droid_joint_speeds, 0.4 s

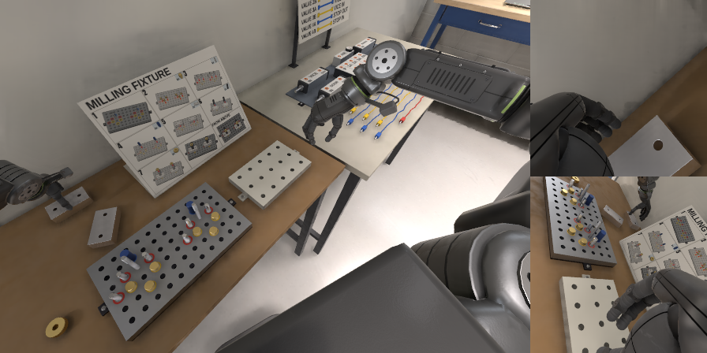R joints 103 87 -105 108 119 -63 -51, 430 -344 197, 0 0 -100, 42 91 0, 25, tips 12 21 104, 20 58 105, 6 58 105, -8 34 56, -18 33 50. L joints 86 38 -115 64 61 -42 68, 676 313 47, 0 0 -100, -94 -33 0, 72, tips 13 3 104, 18 -82 105, 3 -81 105, -11 -82 102, -24 -82 88. Torso joints 769. Base. Camera 120 -34 582, 55 -28 -79, -45 -89 0

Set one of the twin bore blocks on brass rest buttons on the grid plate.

[0.00, 0.00, 0.00, 0.00, 0.00, 0.00, 0.00, 0.70, 0.000, 0.000, 0.000, 0.000, 0.000, 0.000, 0.000, 0.000, 0.000, 0.000, 0.000, 0.000, 0.000, 0.000, 0.000, 0.00, 0.01, 0.00, 0.00, 0.00, 0.00, 0.00, 0.11, 0.000, 0.000, 0.000, 0.000, 0.000, 0.000, 0.000, 0.000, 0.000, 0.000, 0.000, 0.000, 0.000, 0.000, 0.000, 0.000, 0.000, 0.000, 0.000]
